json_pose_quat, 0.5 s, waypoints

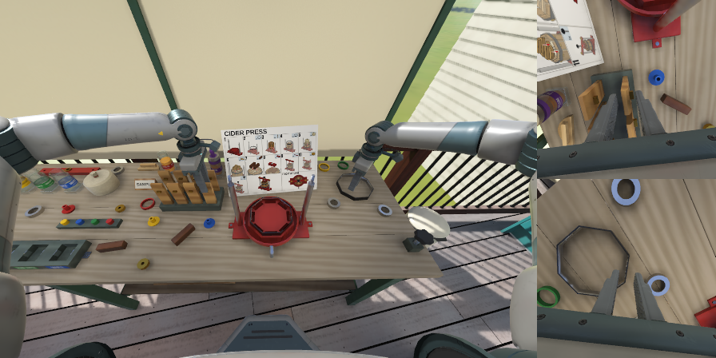R 650 -383 82, 0 0 -100, -75 66 0, 28. L 605 235 146, 0 0 -100, -100 0 0, 34. Base. Head -1 46. Camera 137 -2 666, 69 -1 -72, -2 -100 0
{"right": {"position": [0.650, -0.383, 0.082], "rotation": [0.000, 0.412, -0.911, 0.000], "gripper": 0.028}, "left": {"position": [0.605, 0.235, 0.146], "rotation": [0.000, -0.706, 0.708, -0.001], "gripper": 0.034}, "base": [0.000, 0.000, 0.000], "head": [-0.019, 0.804]}

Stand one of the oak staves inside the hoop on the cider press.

{"right": {"position": [0.650, -0.383, 0.081]}, "left": {"position": [0.604, 0.234, 0.145], "gripper": 0.000}}
